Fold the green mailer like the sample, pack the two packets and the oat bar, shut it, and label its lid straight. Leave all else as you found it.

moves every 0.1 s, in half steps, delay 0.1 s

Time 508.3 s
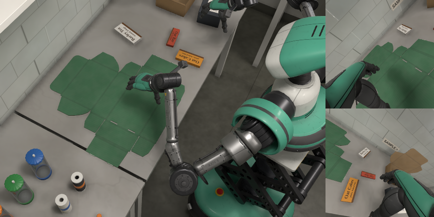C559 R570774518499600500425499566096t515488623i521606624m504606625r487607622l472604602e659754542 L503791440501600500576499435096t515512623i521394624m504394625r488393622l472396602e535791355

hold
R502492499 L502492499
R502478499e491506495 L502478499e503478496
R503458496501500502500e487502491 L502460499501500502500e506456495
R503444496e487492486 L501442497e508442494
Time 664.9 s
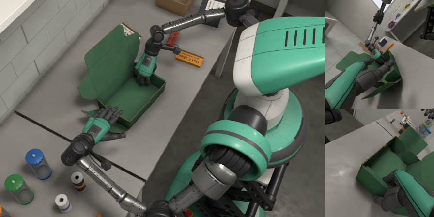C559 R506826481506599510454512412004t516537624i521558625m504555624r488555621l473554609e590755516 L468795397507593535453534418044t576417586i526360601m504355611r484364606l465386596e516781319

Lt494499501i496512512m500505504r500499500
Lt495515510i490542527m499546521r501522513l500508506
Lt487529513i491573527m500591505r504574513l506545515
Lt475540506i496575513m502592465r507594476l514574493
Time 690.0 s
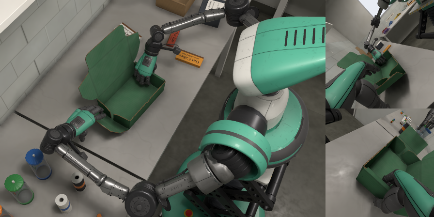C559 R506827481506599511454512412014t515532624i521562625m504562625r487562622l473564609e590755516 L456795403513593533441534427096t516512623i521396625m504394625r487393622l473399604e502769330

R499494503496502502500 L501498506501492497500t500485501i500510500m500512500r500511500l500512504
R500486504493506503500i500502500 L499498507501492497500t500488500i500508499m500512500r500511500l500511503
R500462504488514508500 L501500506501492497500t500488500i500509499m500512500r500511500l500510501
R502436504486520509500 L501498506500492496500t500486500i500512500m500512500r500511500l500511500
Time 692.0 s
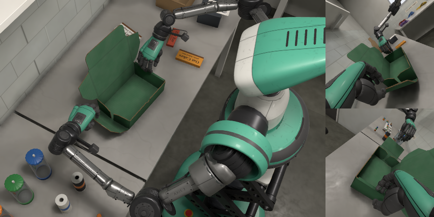C559 R509808484500600499440499420022t515527624i521564625m504565625r487567622l473569609e602750520 L456794410513592538466540415016t515467623i521437625m504435625r488435622l472432609e506773327

Ri500506501 L492516497
L484532485
Ri500506502 L481544480
L486546485502500499500
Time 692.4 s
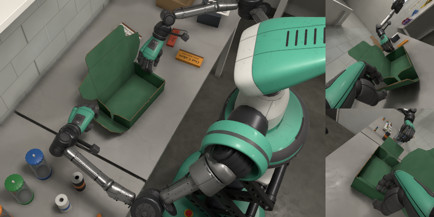C559 R509808484500600499440499420024t515527624i521565625m504567625r487567622l473569609e602750520 L455797409513591538470541414021t515471624i521435626m504435625r488435622l472432609e506774326

Rm500503502 L501540506508502498500
L517532530513504496500
Ri500507502 L531522550517512494500
L534516557516518492500
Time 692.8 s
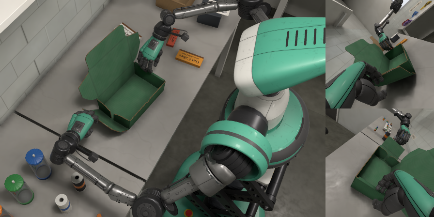C559 R509808484500600499440499420023t515527624i521565625m504567625r487567622l473569609e602750520 L455804409515589543470545416020t515471624i521436626m504435625r488435622l472432609e508777328

L535518559516522492500
Ri500508501m500502501 L529522550514520491500m500501500
L518516533509514496500
L504506513504506498500
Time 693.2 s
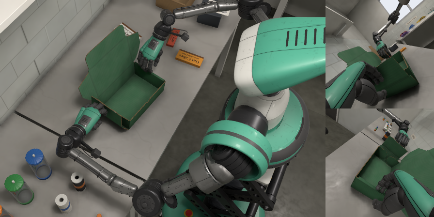C559 R509808484500600499440499420024t515527624i521565626m504567625r487567622l473569609e602750520 L463807420525582550462557427021t515471624i521435626m504435625r488435622l472432609e508781337

hold
L498500501
hold
Ri499508502 L500502504502502499500
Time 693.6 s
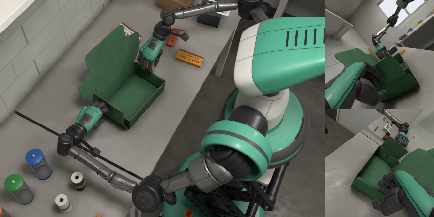C559 R509808484500600499440499420024t515527624i521565625m504567625r487567622l473569609e602750520 L464808422527581551461558429020t515471624i521435626m504436625r488435622l472432609e508781339

Ri499509502 L506510517506510495500
L513516531512516492500
L517518540515522490500
Rm500501502 L516518537514520491500
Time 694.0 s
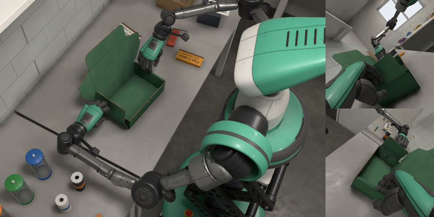C559 R509808484500600499440499420024t515527624i521566625m504567625r487567622l473569609e602750520 L465809424533578553459562433020t515471624i521435626m504436625r488435622l472432609e507781344

Ri500509502 L510522526506512495500
L507528514
L504532509496500502500
Ri500510501 L506536513493500503500
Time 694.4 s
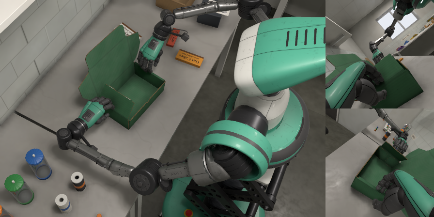C559 R509808484499600499441499420024t515527624i521566625m504566626r487567622l473569609e602749520 L468811429541573555456568442021t515471624i521434626m504435625r488435622l472432609e505780353

R501522502 L510532515483500511500
L511528519473500518500i500504499e502504477
Ri500497500 L514526520467500523500i500504499
Ri500492499 L514526520463498525500m500504500r500499500
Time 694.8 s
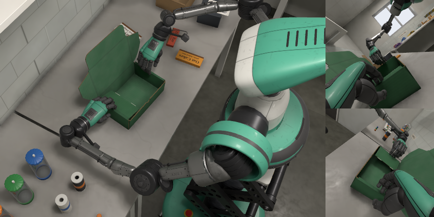C559 R508808484499600499440499420027t515527624i521575626m504564624r487567622l473569609e602750520 L469814431536579549451561437024t515471624i521432626m504432625r488435622l472432609e505780352

Rm500505503 L513538518461498525500i500504499m500505500
L510544515461498525500t500502500m500504500r500498500l500499500
Rm500505503 L505532511470498521500m500502500
Ri500499500 L503524505477498518500t500502500i500501500m500501500l500498500
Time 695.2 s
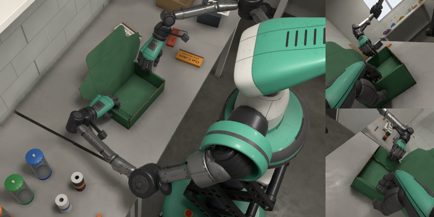C559 R508809484499600499440499420024t515527624i521568626m504565624r487567622l473569609e602750520 L471819434522593529443536426023t515472625i521434625m504434626r488433622l472432609e505779349

Ri500498500m499506504 L502520504480500514500m500500499l500498500
L503518505482500513500t500502500i500499500m500499500r500498500l500497500
L503518505482500513500m500498500l500498500
Ri501499499m499507504 L503520505482498513500t500502500i500498500m500497500r500498500l500498500
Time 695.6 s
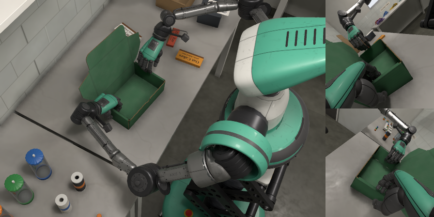C559 R509808484499600499441499420024t515527624i521567626m504565624r487567622l473569609e602750520 L472823435512598515440519422026t515474625i521433625m504433625r487432622l472430609e504778350

Ri501499499 L501520506482500513500
Rm499508504 L501518506486500511500t500495500m500501500r500504500l500504500
L499510503t500494500m500501500r500506500l500505500
L496504497t500494500r500506500l500505500
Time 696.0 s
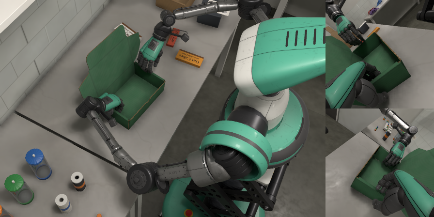C559 R509808484499600499441499420023t515527624i522566625m504565624r487567622l473569609e602750520 L472826435503600504439505421030t515475625i521430625m504430626r487431622l472429609e503778351

Ri499501501m500508505 L493502495t501490498i500506499m500503499r500502499
Rm500509505 L493502495504500498500t503477492i499513497m500507498r500505498
L493500495505500496500t504466484i499519494m501510496r501508497
L492500493t504466484i499520493m501511496
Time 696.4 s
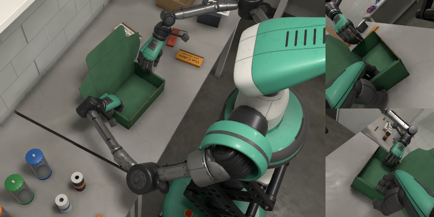C559 R509808484499600499441499420024t515527624i521566626m504565625r487567622l473569609e602750520 L472827434502600504439504421023t515469624i521431625m504431625r487433622l472434609e503778350

L492498493503498496500t504467484i499522492m501513495l500502500
Rm499510504 L494498496505498497500t504470486m500511497
Rm499510505 L496498497505500497500i500517495r500505499l500503500
Rm499512505 L498500501505500496500i500515495m500507498r500502500l500503500
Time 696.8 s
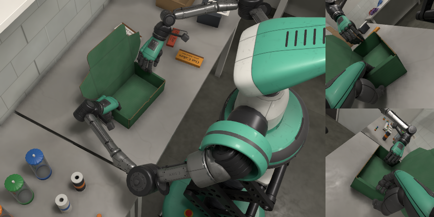C559 R509808484499600499440499420023t515527624i521566626m504564625r487567622l473569609e602750520 L471826432505600507440509421003t515459621i520440623m504440623r488439620l472436609e504778349

L496500500505500496500t505475488i500516495
Rm499512505 L496500500506500495500i500517493m500509497r500504499l501503500
Rm499513505 Lt505474487i500518493
Lt504474487i499519493m500510497r500505498l501503499
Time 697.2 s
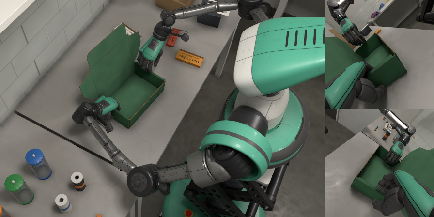C559 R509808484499600499440499420023t515527624i521567626m504565625r487567622l473569609e602750520 L470826432507599511440513421003t515458621i521440624m504440624r488439621l472438610e504778349

Ri501500499
Ri501499499m499513505
hold
Rm500513505 L498502505497500504500t504478490i500514495m501507497l500501500
Rm500514505 L499504512488498508500t503482492i500512495m500506497r501503499
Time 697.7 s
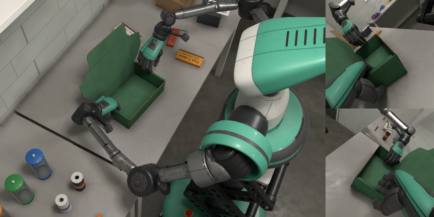C559 R509808484499600499440499420023t515527624i522566625m504565625r487567622l473569609e602750520 L471826432508599511440514421003t515459622i520441625m504441625r487440621l472439609e504778349

L501506515480498514500t502485494i500511496m500505498
Rm499514505 L502508514476498518500t502486495i500509497m500504499r500502499l500501500
R501506502i499500500 L503510512476500520500t502487495i500508497m500503499r500501500
R501484502i499500501 L504512509481500516500t501487495i500506498m500502499
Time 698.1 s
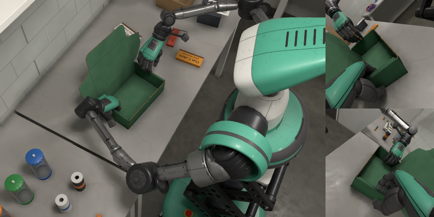C559 R508808484499600499440499420024t515527624i522566625m504566625r487567622l473569609e602750520 L470827433500600500440500420004t515461623i521442624m504442624r488441620l472440609e503777351

R498458487 L502512508488500508500i499505498m500501499l500501500
R495432467m500500499 L502510504495500503500t500487496
R494438452499510503500m501490496e497474504 Lt500488496m500501500
R493464448496524506500m501489496 L502510499i500505499l500501500
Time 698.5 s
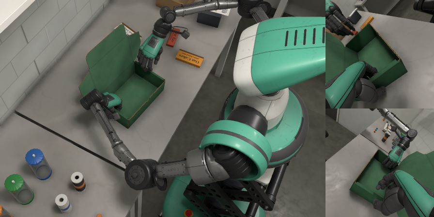C559 R509801482501600500440500420030t515527624i521567626m503578629r487567622l473569609e602747521 L470827434492599491440488421005t515462623i521442624m504441624r488442620l472441609e502776353

R494490450495532509500
R492498451494536510500m500497499 Lt501489496
R492500451494536510500 Li500505498
R492500451494536510500
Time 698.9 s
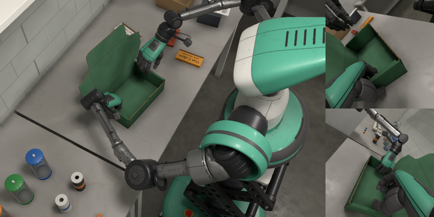C559 R507796471495600498426495433025t515527624i521566626m504567625r487567622l473569609e603745521 L470827434492599491440488421005t515462623i521442624m504441624r488442621l472442609e502776353

R492498451494536510500
R491500449494536510500
R493500448494536510500
R493500448494536510500
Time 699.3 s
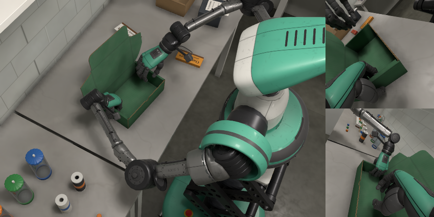C559 R505796461487599496413487453025t515527624i521566626m504567625r487567622l473569609e603746521 L470827434492599491440488421005t515462623i521442624m504441624r488442621l472442609e502776353

R492498451494536510500
R490498452494536510500
R480504445496538511500e444536476
R464510435496538511500e419544461
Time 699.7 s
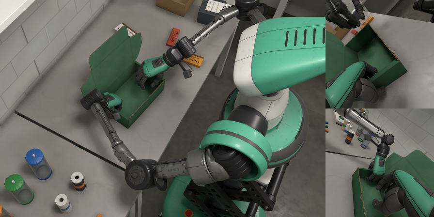C559 R504795451480598495405479476024t515527624i521566626m504567625r487567622l473569609e598751519 L470828434492599491440488421005t515462623i521442624m504441624r488442621l472442609e502776353

R450516424499536512500e401552443
R443522419501536511500e395558424
R442522417502536513500e394554409
R440524418501536511500e402548398 Lt500490497i499504499m500501500r500502499e498498496
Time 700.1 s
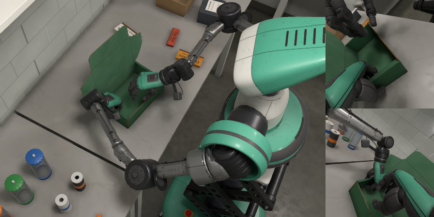C559 R495798437472596500404472501024t515527624i521566626m504567625r487567622l473569609e580761509 L470828434492599491440488421005t515462623i521442624m504441624r488442621l472442609e502775353

R454516438500528509500e429534417
R475508467
R493504495501504502500
hold
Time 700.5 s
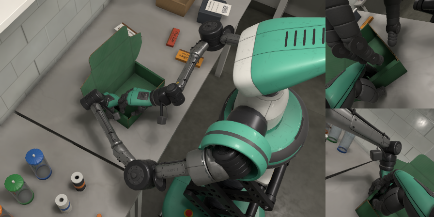C559 R486801424467594505408466518024t515527624i521566626m504567625r487567622l473569609e566768493 L470828434492599491440488421005t515462623i521442624m504441625r488442620l472442609e502775352

Lt500489496i500505498m500502499l500501500
Rt501500500i500501500
R500500500t517507500i501509501m500506502r500501500 Li500505499
Rt541526491i503540496m499530505r499516503l498505500
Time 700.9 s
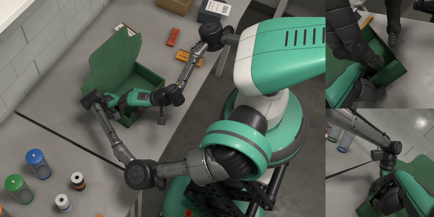C559 R486801425467594506408466518025t515527624i521567626m504567625r487567622l473569609e566768493 L470828434492599491440488421005t515462623i521442624m504441624r488442620l472443609e502775352

Rt549544475i505562482m500561495r498536501l494518498
Rt532556461i505560473m500570480r496561486l489540487
Rt502553458i503532481m501547479r496556477l490541482
Rt487535473i501512490m500538479l494529483
